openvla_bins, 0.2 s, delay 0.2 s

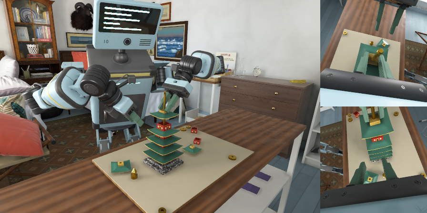R -87 49 714, 47 60 65, 67 23 -70, 42. L 17 6 764, -51 83 -21, -67 -23 71, 26. Base. Camera 477, 2 -96 -29

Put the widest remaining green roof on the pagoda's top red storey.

128 128 128 128 128 128 97 128 134 130 128 128 128 44 128 128 128
